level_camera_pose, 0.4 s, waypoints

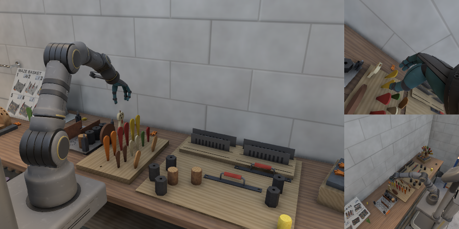R -232 425 1225, 0 100 0, 61 0 80, 50, tips 13 8 105, 18 70 106, 4 71 105. Base. Camera 657, 0 38 93, 100 -1 0
R442606556500600500561500580050t500500500i500500500m500500500 B500500500

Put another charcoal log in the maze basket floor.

R480606531499600500592500538050t499500500
